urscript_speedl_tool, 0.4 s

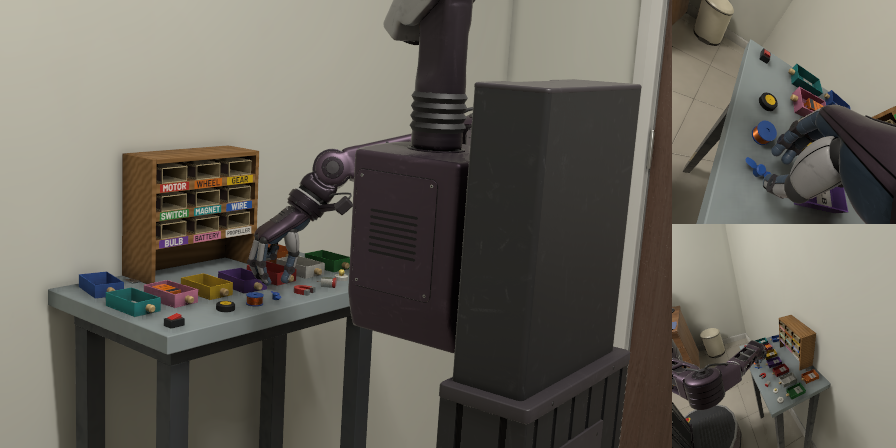R -81 410 1549, 0 100 0, -93 0 -38, 19, tips 13 23 105, 20 55 105, 5 55 105, -8 34 55, -18 32 50. Base. Camera 1297, 1 20 98, 100 -5 0

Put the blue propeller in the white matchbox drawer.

speedl(in_tool([0.010, 0.000, 0.052, 0.00, 0.00, 0.01]), a=5)
rq_move(193)
set_thumb([0.000, 0.000, 0.000])
set_index([0.000, 0.000, 0.000])
set_middle([0.000, 0.000, 0.000])
set_ring([0.000, 0.000, 0.000])
set_little([0.000, 0.000, 0.000])
set_base([0.000, 0.000, 0.000])
